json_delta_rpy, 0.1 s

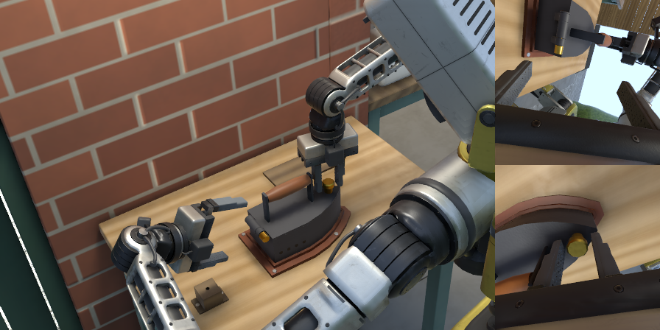R 392 -10 109, 0 0 -100, -39 -92 0, 35. L 388 249 159, 0 -90 -43, -8 -43 90, 110. Base. Camera -354 738 1015, 63 -46 -62, -65 -76 -9

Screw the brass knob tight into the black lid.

{"right": {"rotation": {"roll": 0.0, "pitch": 0.0, "yaw": 12.8}}}
